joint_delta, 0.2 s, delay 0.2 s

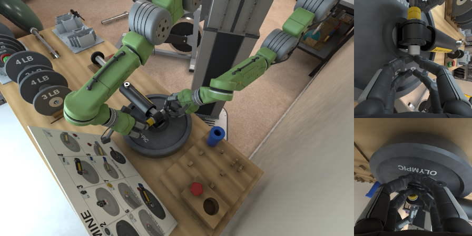R joints 27 24 41 10 67 -134 145, 473 -314 62, -31 48 -82, -57 -79 -24, 0, tips 18 -5 146, 18 5 146, -18 5 147, -18 -5 147. L joints -41 -13 46 57 61 -79 116, 358 -230 66, -8 -69 -72, -45 -62 64, 0, tips 18 8 147, 18 -6 146, -18 -7 147, -18 7 147. Torso joints 792. Base. Camera 772 -169 653, -54 -3 -84, -16 98 7

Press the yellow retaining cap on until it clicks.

R498471525503501499502500t500500499i500498499m500496498r500505498 L500518497488500500501500t501473481i500538471m500539471r500461471 B500500500
